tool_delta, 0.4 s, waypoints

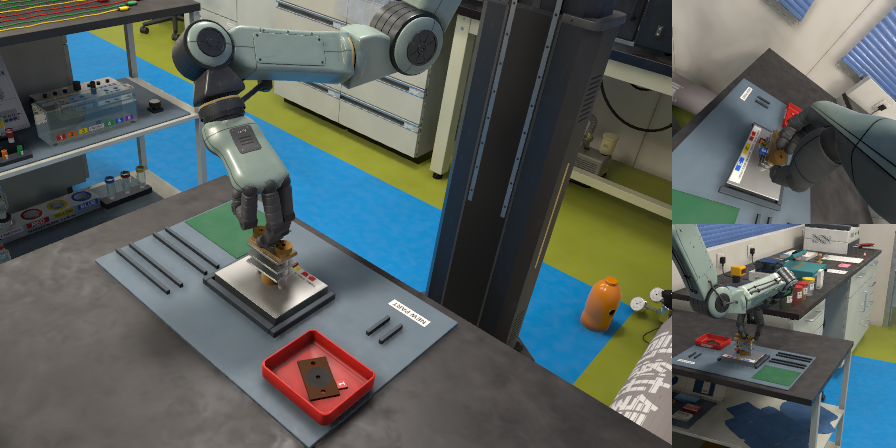R -73 528 768, 0 100 -1, 62 0 -79, 31, tips 20 31 148, 31 81 150, 8 81 150, -13 49 80. Base. Camera 641, 4 56 83, 100 -8 0

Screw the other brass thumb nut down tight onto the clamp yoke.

R501501499501501500497t499502500i500498500m500498500r500500500 B500500500
